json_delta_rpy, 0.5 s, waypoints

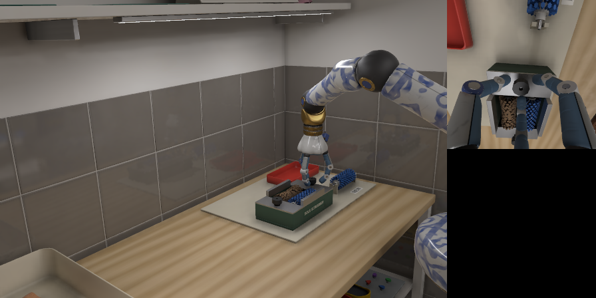R 614 -72 86, 1 0 -100, -92 39 -1, 43, tips 0 -30 146, 26 15 147, -25 15 147. Base. Camera -127 1042 586, 69 -67 -28, -71 -70 -4

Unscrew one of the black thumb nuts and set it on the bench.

{"arm": {"position": {"x": 0.1, "y": 0.1, "z": -0.3}, "rotation": {"roll": 0.0, "pitch": 0.0, "yaw": 0.9}, "grip": 0.18, "thumb": {"thumb_x": 0.0, "thumb_y": 10.3, "thumb_z": 0.0}, "index": {"index_x": -9.7, "index_y": -5.1, "index_z": 0.0}, "middle": {"middle_x": 8.7, "middle_y": -5.1, "middle_z": 0.0}}, "base": {"forward": -0.1, "left": 0.0, "turn_left": 0.0}}
